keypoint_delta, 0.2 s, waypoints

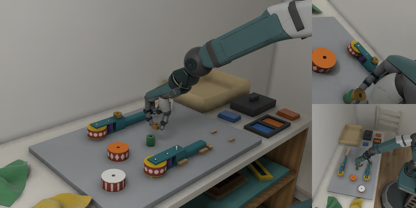R 21 480 971, 0 100 0, -77 0 63, 10, tips 15 29 124, 16 65 125, 6 44 65. Camera 1400, 2 40 92, 100 -4 0

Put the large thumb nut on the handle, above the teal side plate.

R522499474492499506508500492t501511497i501489497m500500499
